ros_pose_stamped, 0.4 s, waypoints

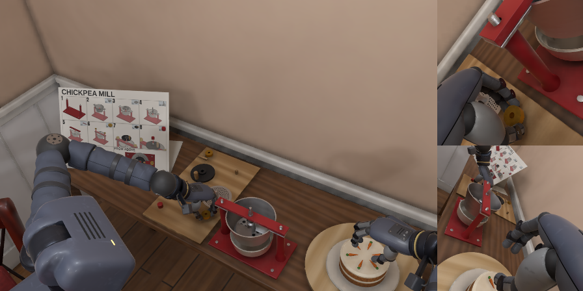R 584 -262 228, 3 34 -94, 7 94 34, 36, tips 15 21 124, 24 73 126, 6 72 125, -10 40 66, -21 39 60. L 507 220 41, 0 0 -100, -97 25 0, 21, tips 15 -27 124, 23 -63 125, 6 -64 125, -10 -40 59, -21 -39 54. Camera -11 -473 1096, 49 56 -67, 70 -71 -9
right_pose: {position: {x: 0.5845, y: -0.2625, z: 0.2281}, orientation: {x: 0.038, y: 0.984, z: 0.174, w: 0.008}}
right_gripper: {position: 0.0360}
right_thumb: {thumb_x: 0.0152, thumb_y: 0.0213, thumb_z: 0.1241}
right_index: {index_x: 0.0236, index_y: 0.0726, index_z: 0.1256}
right_middle: {middle_x: 0.0062, middle_y: 0.0720, middle_z: 0.1250}
right_ring: {ring_x: -0.0102, ring_y: 0.0399, ring_z: 0.0660}
right_little: {little_x: -0.0212, little_y: 0.0390, little_z: 0.0595}
left_pose: {position: {x: 0.5074, y: 0.2204, z: 0.0413}, orientation: {x: -0.610, y: 0.792, z: -0.001, w: 0.001}}
left_gripper: {position: 0.0215}
left_thumb: {thumb_x: 0.0153, thumb_y: -0.0271, thumb_z: 0.1243}
left_index: {index_x: 0.0234, index_y: -0.0633, index_z: 0.1252}
left_middle: {middle_x: 0.0061, middle_y: -0.0639, middle_z: 0.1250}
left_ring: {ring_x: -0.0095, ring_y: -0.0404, ring_z: 0.0591}
left_little: {little_x: -0.0210, little_y: -0.0393, little_z: 0.0540}

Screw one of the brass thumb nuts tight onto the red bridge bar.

right_pose: {position: {x: 0.5842, y: -0.2626, z: 0.2283}, orientation: {x: 0.038, y: 0.984, z: 0.174, w: 0.008}}
right_thumb: {thumb_x: 0.0154, thumb_y: 0.0214, thumb_z: 0.1241}
right_index: {index_x: 0.0232, index_y: 0.0733, index_z: 0.1258}
right_middle: {middle_x: 0.0055, middle_y: 0.0724, middle_z: 0.1250}
right_ring: {ring_x: -0.0102, ring_y: 0.0398, ring_z: 0.0658}
right_little: {little_x: -0.0209, little_y: 0.0389, little_z: 0.0596}
left_pose: {position: {x: 0.5073, y: 0.2199, z: 0.1405}, orientation: {x: -0.611, y: 0.792, z: 0.003, w: 0.000}}
left_gripper: {position: 0.0065}
left_thumb: {thumb_x: 0.0169, thumb_y: -0.0471, thumb_z: 0.1184}
left_index: {index_x: 0.0219, index_y: -0.0535, index_z: 0.1222}
left_middle: {middle_x: 0.0062, middle_y: -0.0539, middle_z: 0.1212}
left_ring: {ring_x: -0.0105, ring_y: -0.0421, ring_z: 0.0565}
left_little: {little_x: -0.0213, little_y: -0.0411, little_z: 0.0508}
